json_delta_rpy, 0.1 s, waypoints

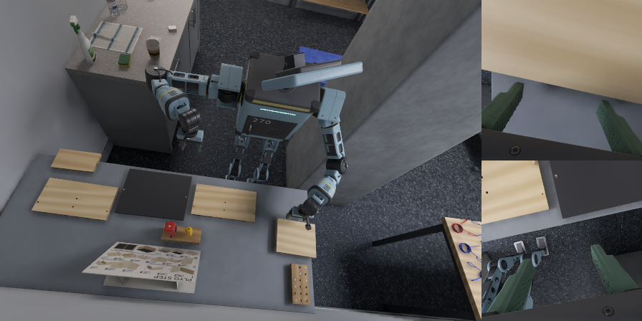R 291 -385 1077, 8 0 -100, 1 -100 0, 70. L 480 246 796, 0 1 -100, -4 -100 -1, 90. Base. Camera 871 -241 2058, -49 9 -87, -8 98 15

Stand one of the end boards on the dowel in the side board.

{"right": {"position": {"x": -0.9, "y": -0.8, "z": -0.9}, "rotation": {"roll": -0.2, "pitch": -0.1, "yaw": -0.4}}, "left": {"position": {"x": 0.3, "y": -0.2, "z": 68.2}, "rotation": {"roll": 0.3, "pitch": -0.4, "yaw": -0.1}}, "base": {"forward": 0.0, "left": -0.1, "turn_left": 0.0}}
